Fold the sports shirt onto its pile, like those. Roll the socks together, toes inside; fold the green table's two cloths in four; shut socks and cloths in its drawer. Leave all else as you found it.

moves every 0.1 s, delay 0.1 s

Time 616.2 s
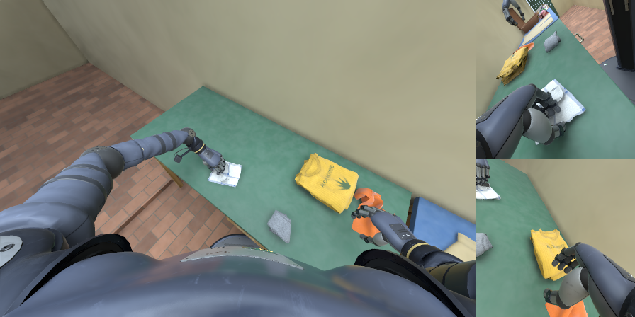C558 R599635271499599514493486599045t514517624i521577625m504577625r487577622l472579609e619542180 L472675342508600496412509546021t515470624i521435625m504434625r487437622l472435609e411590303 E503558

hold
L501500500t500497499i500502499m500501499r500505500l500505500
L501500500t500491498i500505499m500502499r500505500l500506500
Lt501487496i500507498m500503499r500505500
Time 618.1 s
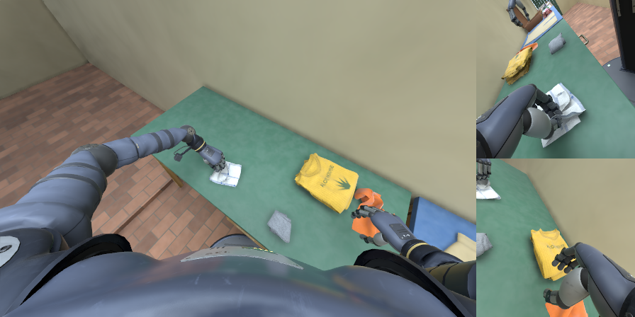C558 R599635271499599514493486599045t514517624i521577625m504577625r487577622l472579609e619542180 L474670342508600496410509543000t516457622i521445625m504442625r487447622l472445609e407587303 E503558

L502484500500497500500
L502485500500497500500
L501491500i500507498m500503499
hold
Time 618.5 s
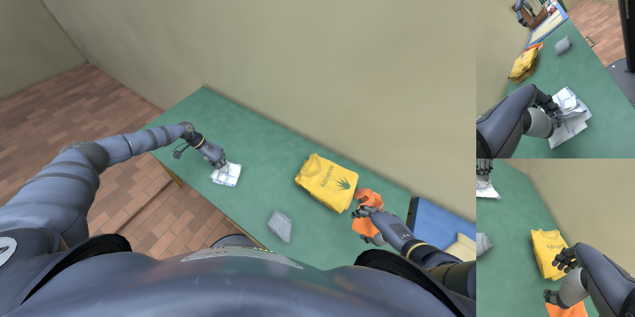C558 R599635271499599514493486599045t514517624i521577625m504577625r487577622l472579609e619542180 L475663342508600497408509539000t516456622i521444625m504442625r487448622l472446609e404584302 E503558

Lr500501500
Lt500492497m501503499l500501500
Lm501503499
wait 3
L500498500
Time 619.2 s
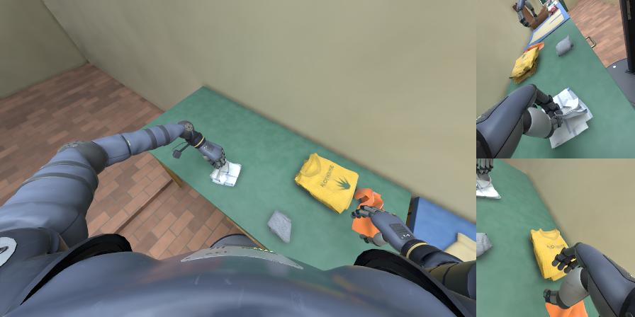C558 R599635271499599514493486599045t514517624i521577625m504577625r487577622l472579609e619542180 L475662342508600497408509538000t516456622i521445625m504443625r487449622l472447609e403584302 E503558

L501489500500498500500
L502480500500495500500e490487500
L503475500500494500500
L503474500500494500500
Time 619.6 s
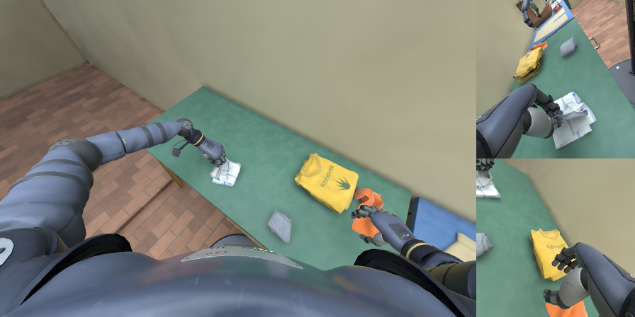C558 R599635271499599514493486599045t514517624i521577625m504577625r487577622l472579609e619543180 L475657342508600497406508534000t516456622i521445625m504443625r487449622l472447609e401582302 E503558

L503474500500494500500
L503475500500494500500
L503475501500494500500
L503475500499494499500
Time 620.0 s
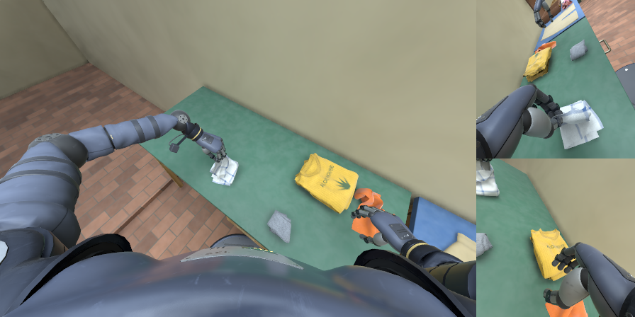C558 R599635271499599514493486599045t514517624i521577625m504577625r487577622l472579609e619543180 L477646342508600498404508526000t516456622i521445625m504443625r487449622l472447609e397576301 E503558

L502474500499494499500e491485499
L503475500500495500500
L503474500500495500500
L504474500500493500500
